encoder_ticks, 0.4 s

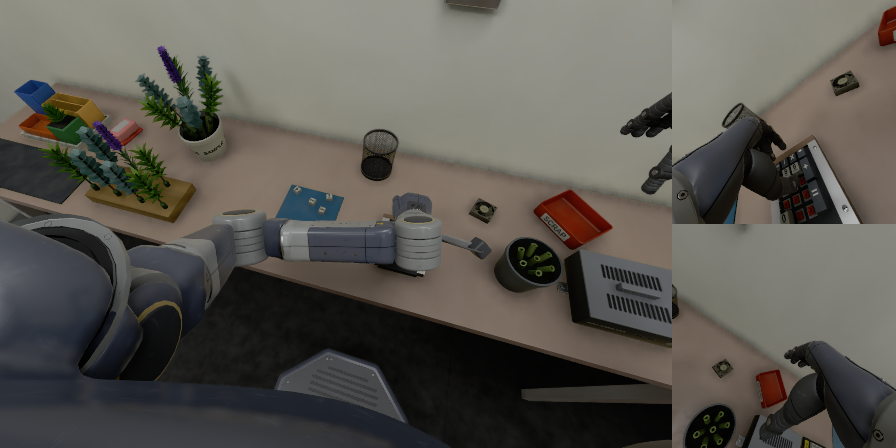R joints 59 81 -52 98 65 -96 25, 516 -314 1164, 0 0 -100, 100 0 0, 96, tips 15 -12 123, 21 106 124, 4 106 125, -13 107 122, -28 104 102. L joints 7 43 -79 97 -2 -93 76, 462 -45 911, 16 1 -99, -99 -4 -16, 26, tips 15 -18 125, 15 -76 125, 6 -43 74, -9 -40 66, -22 -39 60. Torso joints 622. Base. Head 17 59. Camera 98 19 1468, 49 16 -86, 30 -95 0
2723,2967,1462,3158,2788,952,2335,96,15,-12,123,21,106,124,4,106,125,-13,107,122,-28,104,102,2123,2538,1146,3148,2020,986,2915,26,15,-18,125,15,-76,125,6,-43,74,-9,-40,66,-22,-39,60,622,0,0,2048,2245,2717

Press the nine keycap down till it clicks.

2724,2967,1462,3159,2788,952,2335,96,15,-12,123,21,106,124,4,106,125,-13,107,122,-28,104,102,2137,2557,1163,3131,2039,1021,2881,26,15,-18,125,15,-76,125,6,-43,74,-9,-40,66,-21,-39,60,622,0,0,2048,2245,2716
